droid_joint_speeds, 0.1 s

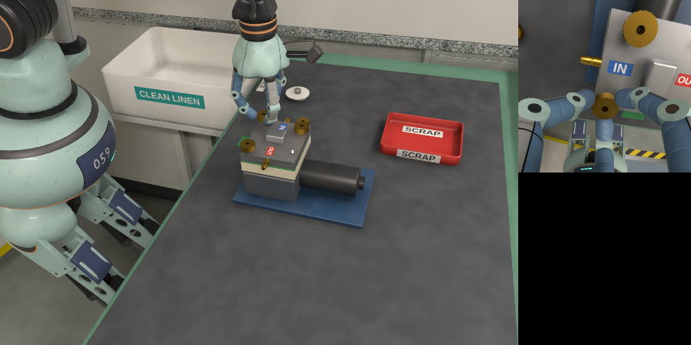R joints -1 16 114 0 40 116, 417 5 137, 0 0 -100, -42 -91 0, 23, tips 0 -19 147, 17 10 147, -17 9 147. Torso joints 258. Base. Camera 595 -674 603, -21 73 -66, 97 23 -6

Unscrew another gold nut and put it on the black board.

[0.00, 0.00, 0.00, 0.01, 0.00, -2.06, 0.97, 0.000, 0.048, -0.030, -0.059, -0.034, -0.040, 0.061, -0.035, -0.045, 0.000, 0.000, 0.000, 0.00]
